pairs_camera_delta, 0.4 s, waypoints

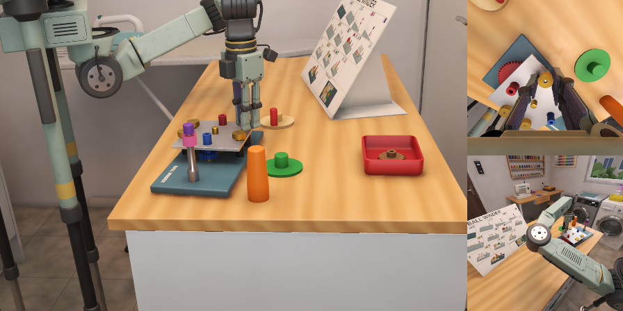R 25 -79 1176, 6 92 40, 54 30 -79, 26. Base. Camera 473, -6 -92 -40

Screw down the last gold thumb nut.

position x=+1 y=+0 z=-1 rotation rx=+3.6 ry=+51.4 rz=+22.2 grip=-7 | base forward=+0 left=+0 turn_left=+0.0
